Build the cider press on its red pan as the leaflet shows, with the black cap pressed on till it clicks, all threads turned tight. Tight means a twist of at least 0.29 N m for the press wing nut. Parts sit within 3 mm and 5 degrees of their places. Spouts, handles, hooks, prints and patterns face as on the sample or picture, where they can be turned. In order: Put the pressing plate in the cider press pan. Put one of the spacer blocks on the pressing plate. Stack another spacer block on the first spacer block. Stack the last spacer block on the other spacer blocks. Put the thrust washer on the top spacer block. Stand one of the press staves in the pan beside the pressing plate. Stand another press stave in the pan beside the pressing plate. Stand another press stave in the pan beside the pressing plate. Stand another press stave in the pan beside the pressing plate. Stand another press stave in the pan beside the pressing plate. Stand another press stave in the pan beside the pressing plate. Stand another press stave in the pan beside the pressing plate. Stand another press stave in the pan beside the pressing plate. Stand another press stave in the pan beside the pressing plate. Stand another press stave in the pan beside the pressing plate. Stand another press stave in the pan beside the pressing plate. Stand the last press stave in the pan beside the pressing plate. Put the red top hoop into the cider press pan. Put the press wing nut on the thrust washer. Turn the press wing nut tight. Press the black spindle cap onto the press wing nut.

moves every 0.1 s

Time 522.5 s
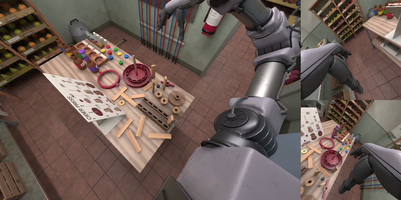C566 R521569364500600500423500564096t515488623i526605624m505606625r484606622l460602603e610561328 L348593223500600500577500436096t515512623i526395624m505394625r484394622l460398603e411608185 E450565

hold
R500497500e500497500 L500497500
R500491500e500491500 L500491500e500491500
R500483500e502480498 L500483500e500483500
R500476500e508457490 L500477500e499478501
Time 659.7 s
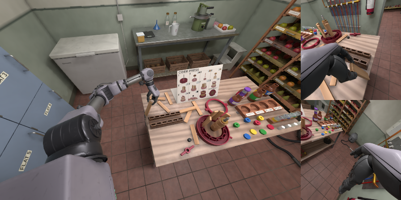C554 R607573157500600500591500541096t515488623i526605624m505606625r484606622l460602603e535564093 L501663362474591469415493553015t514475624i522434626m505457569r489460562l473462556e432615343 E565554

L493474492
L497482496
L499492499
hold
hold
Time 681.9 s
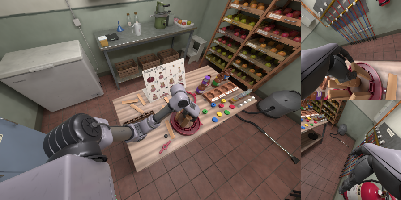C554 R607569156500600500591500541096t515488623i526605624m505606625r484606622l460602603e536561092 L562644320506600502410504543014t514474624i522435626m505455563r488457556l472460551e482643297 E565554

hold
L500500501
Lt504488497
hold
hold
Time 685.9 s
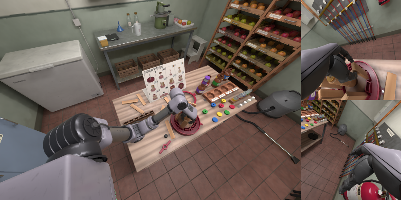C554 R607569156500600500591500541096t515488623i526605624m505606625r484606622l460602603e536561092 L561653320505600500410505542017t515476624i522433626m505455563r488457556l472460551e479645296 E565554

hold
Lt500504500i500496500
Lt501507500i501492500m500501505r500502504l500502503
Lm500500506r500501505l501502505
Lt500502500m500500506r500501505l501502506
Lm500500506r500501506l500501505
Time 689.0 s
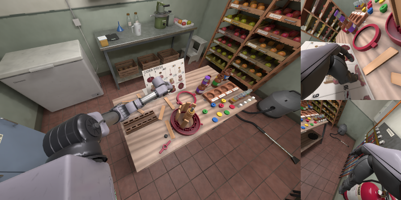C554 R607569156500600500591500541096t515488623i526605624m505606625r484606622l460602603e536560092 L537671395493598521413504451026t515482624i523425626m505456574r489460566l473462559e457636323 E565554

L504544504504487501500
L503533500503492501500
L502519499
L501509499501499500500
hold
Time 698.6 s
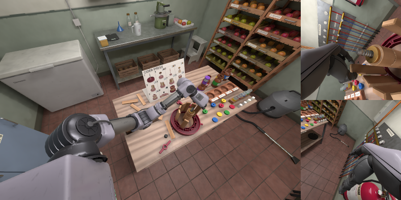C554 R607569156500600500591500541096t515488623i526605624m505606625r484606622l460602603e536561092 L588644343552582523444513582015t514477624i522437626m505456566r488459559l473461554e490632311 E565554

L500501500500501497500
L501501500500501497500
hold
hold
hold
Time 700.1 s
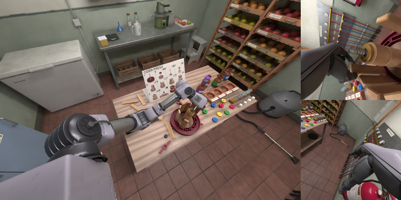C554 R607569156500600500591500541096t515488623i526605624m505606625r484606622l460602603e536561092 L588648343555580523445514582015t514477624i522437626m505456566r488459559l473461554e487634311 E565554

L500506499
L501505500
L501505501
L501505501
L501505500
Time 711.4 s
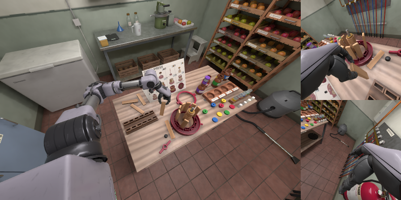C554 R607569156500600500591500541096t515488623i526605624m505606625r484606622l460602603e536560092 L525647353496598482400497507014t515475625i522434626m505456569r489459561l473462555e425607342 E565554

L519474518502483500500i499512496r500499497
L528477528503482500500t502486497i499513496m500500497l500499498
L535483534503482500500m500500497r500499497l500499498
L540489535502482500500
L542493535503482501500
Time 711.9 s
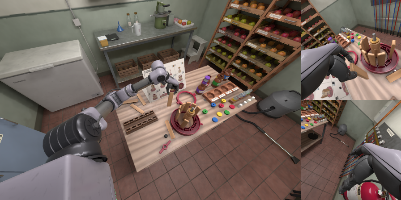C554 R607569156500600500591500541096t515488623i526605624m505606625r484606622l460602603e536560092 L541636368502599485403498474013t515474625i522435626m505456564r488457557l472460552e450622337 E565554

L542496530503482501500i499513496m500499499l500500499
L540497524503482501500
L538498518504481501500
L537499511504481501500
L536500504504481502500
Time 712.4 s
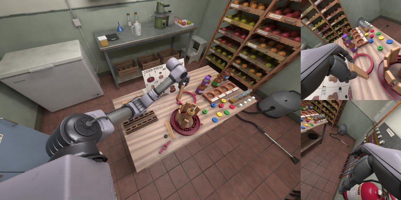C554 R607569156500600500591500541096t515488623i526605624m505606625r484606622l460602603e536560092 L563634380505599490418498442014t515474625i522435626m505455563r488457556l472460551e485624326 E565554

L534500498503481502500
L533502492503481502500
L530503487503481502500
L528503481502481502500
L527504477502481503500
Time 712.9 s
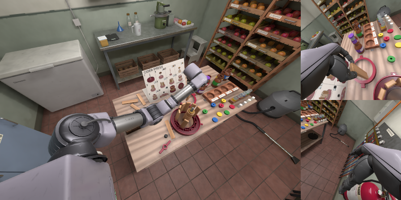C554 R607569156500600500591500541096t515488623i526605624m505606625r484606622l460602603e536560092 L579634375504600495444498417014t515474625i522435626m505455563r488457556l472460551e506619311 E565554

L526505471502481503500
L524505466502481502500
L523506461501481502500
L522506457501482503500
L521507452501484502500t504486496
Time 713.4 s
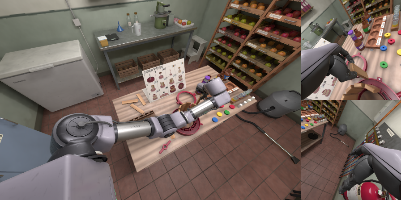C554 R607569156500600500591500541096t515488623i526605624m505606625r484606622l460602603e536560092 L592637356501600498477499403014t515474625i522435626m505455563r488457556l472460551e519614293 E565554

L521508451501486502500
L518508455501486502500
L515507463501486502500
L508507476501487502500
L502506487501489501500
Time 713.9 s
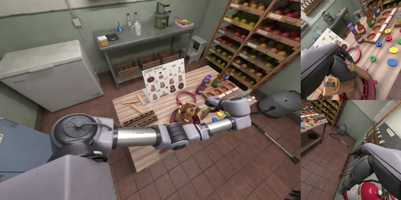C554 R607569156500600500591500541096t515488623i526605624m505606625r484606622l460602603e536560092 L601641335497600501503501400014t516474624i522435626m505455563r488457556l472460551e527605280 E565554

L490506496500493500500
L481506500
L479505502
L483503502
L488502501t502487497
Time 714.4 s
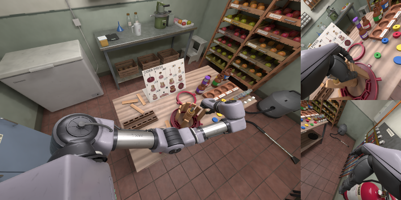C554 R607569156500600500591500541096t515488623i526605624m505606625r484606622l460602603e536560092 L593644334498600501509501400014t516474624i522435626m505455563r488457556l472460551e523614278 E565554

L493501501
hold
L500500500500500501500
L500500500
hold
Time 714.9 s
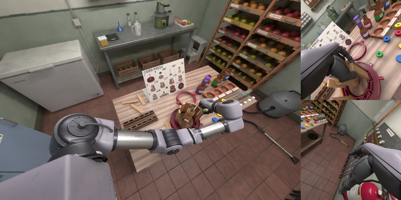C554 R607569156500600500591500541096t515488623i526605624m505606625r484606622l460602603e536561092 L591644334497600500509501400014t516474625i522435626m505455563r488457556l472460551e522615278 E565554

hold
L501501500
L501502501
L501502501
L501502501
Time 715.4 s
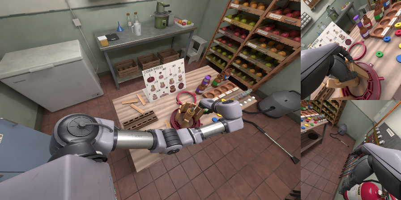C554 R607569156500600500591500541096t515488623i526605624m505606625r484606622l460602603e536561092 L591645335496600500509501400014t516474625i522435626m505455563r488457556l472460551e522615278 E565554

L501503501
L500505501
L499506500500500499500
L499506499
L499505498501500499500
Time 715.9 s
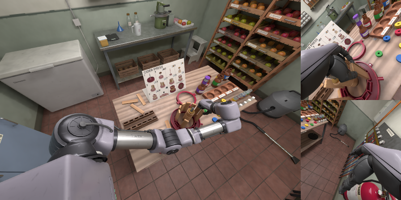C554 R607569156500600500591500541096t515488623i526605624m505606625r484606622l460602603e536560092 L591647335497600500509501400014t516474625i522435626m505455563r488457556l472460551e521616278 E565554

L499505498
L498505498501500499500
L499505500
L500506500
L500506501
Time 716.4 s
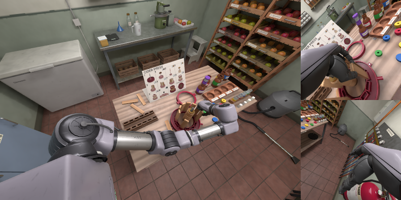C554 R607569156500600500591500541096t515488623i526605624m505606625r484606622l460602603e536560092 L591650334499600502509502400014t516474625i522435626m505455563r488457556l472460551e520618277 E565554

L500506500
L500506500
L500504500
Lt501487497
hold
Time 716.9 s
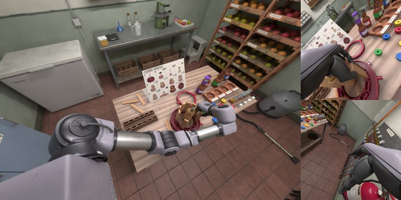C554 R607569156500600500591500541096t515488623i526605624m505606625r484606622l460602603e536561092 L591653334499600502509502400014t515474625i522435626m505455563r488457556l472460551e520619277 E565554

hold
Lt501492498i499508498
Lt501499500i500501500
Lt500501500i500499500
hold
Lt500501500i500499500
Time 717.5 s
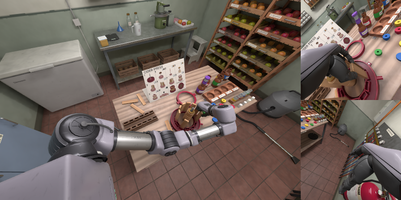C554 R607569156500600500591500541096t515488623i526605624m505606625r484606622l460602603e536561092 L591653334499600502509502400017t515476625i522433626m505455563r488457556l472460551e520619277 E565554

hold
Lt500504500i500496500
Lt501506500i501492500m500501505r500502504l500501503
Lt500506500m500500506r500501505l500501504
Lt500503500i501493500m500500506r500501505l500501504
Lm500500506r500501505l500501505
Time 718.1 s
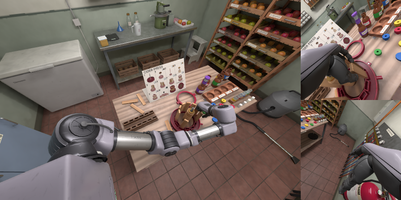C554 R607569156500600500591500541096t515488623i526605624m505606625r484606622l460602603e536561092 L591653334499600502509502400025t515482625i523429626m505456569r488459561l473461555e520619277 E565554

Li501494500m500501505r500501505
Li501493500l500501503
hold
Li501492500m500500501
Ll500500501
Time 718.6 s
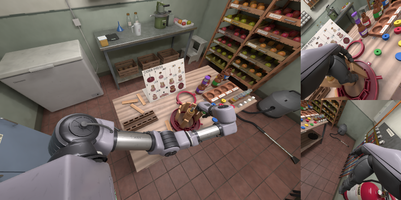C554 R607569156500600500591500541096t515488623i526605624m505606625r484606622l460602603e536561092 L591653334499600502509502400025t515482625i523427625m505457574r489460566l473462559e520619277 E565554

L499496502i501492501
L499486502500501500500i501492501
L497476503501504500500
L493469504502510499500
L487470504502516498500i500502500
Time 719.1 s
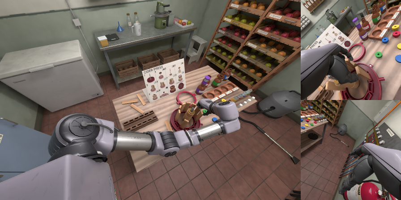C554 R607569156500600500591500541096t515488623i526605624m505606625r484606622l460602603e536561092 L589643335500600503501503400029t515482625i524419626m505457574r489460566l473462560e519620276 E565554

L481474507503518497500i500505500
L478478510503518497500
L479481510502517498500i500503500
L481482509502517498500
L481483508502517497500
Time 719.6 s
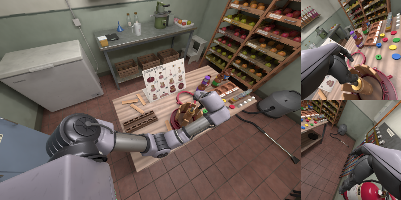C554 R607569156500600500591500541096t515488623i526605624m505606625r484606622l460602603e536561092 L579631340507600507468509406027t515482625i523425626m505457574r489460566l473462560e511629276 E565554

L483485507501515497500
L487488505501511498500
L492493503501507499500
hold
hold
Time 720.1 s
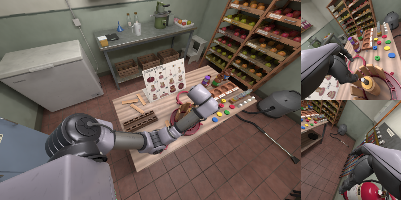C554 R607569156500600500591500541096t515488623i526605624m505606625r484606622l460602603e536561092 L573626342511599507452512413027t515482625i523425626m505457574r489460566l473462560e506633280 E565554

hold
hold
hold
hold
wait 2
B494498499
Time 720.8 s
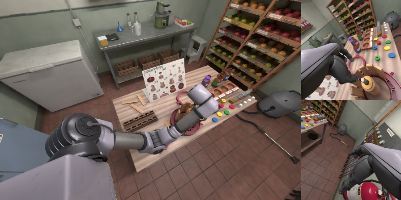C554 R607569156500600500591500541096t515488623i526605624m505606625r484606622l460602603e536561092 L573626342511599507452512413027t515482625i523425626m505457574r489460566l473462560e506633280 E565554

B481495498
L499501499 B466492496
B454490494
B447488493
B445487494
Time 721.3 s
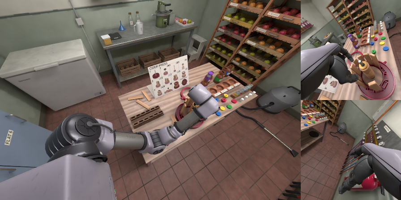C555 R599573157500600500591500542096t515488623i526605624m505606625r484606622l460602603e531564094 L565630343511599507453512413027t515482625i523425626m505457574r489460566l473462560e500636283 E565554

B448487494
B458490495
B470493496
B486496498
hold
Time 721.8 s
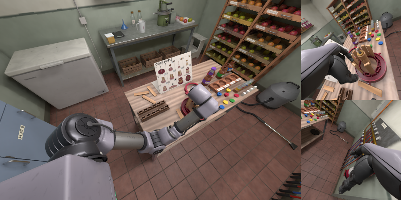C554 R609569156500600500591500541096t515488623i526605624m505606625r484606622l460602603e538561092 L575627342511599507453512413027t515482625i523425626m505457574r489460566l473462560e508633281 E565554

hold
hold
hold
hold
L499510498500503500500
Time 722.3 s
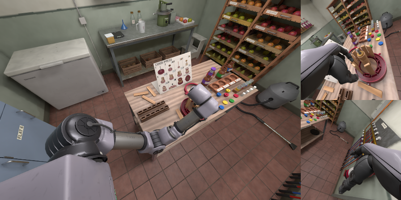C554 R609569156500600500591500541096t515488623i526605624m505606625r484606622l460602603e538561092 L575627343512599507452512413027t515482625i523425626m505457574r489460566l473462560e508633281 E565554

L497521495501507499500
L495534492502512498500
L494543491502515498500
L494546490502516498500
L495543490502516497500
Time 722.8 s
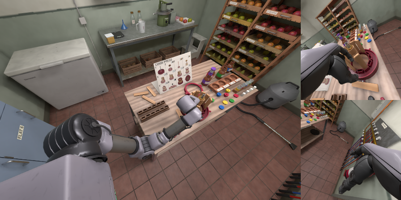C554 R609569156500600500591500541096t515488623i526605624m505606625r484606622l460602603e538561092 L573647338516598507433516428027t515482625i523425626m505457574r489460566l473462560e494643276 E565554

L496546489502515497500
L496547489502513498500
L497548489501513498500
L497548490501513497500
L498546494501512497500
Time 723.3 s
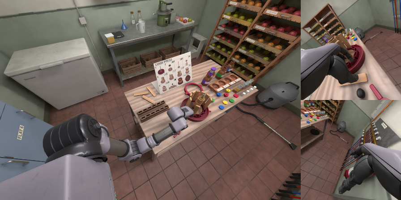C554 R609569156500600500591500541096t515488623i526605624m505606625r484606622l460602603e538561092 L571673332522597505418521448027t515482625i523425626m505457574r489460566l473462560e477651273 E565554

L499544496501510498500
L499532499501506499500
L499521499500503499500
L500509500
hold
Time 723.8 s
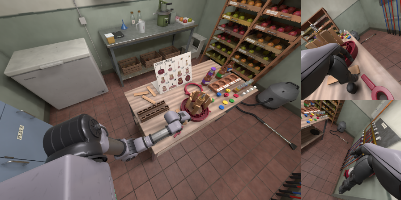C554 R609569156500600500591500541096t515488623i526605624m505606625r484606622l460602603e538561092 L571685332524597504414523455027t515482625i523425626m505457574r489460566l473462560e472652275 E565554

hold
L500500500
hold
L501500501
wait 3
L502505500500500501500
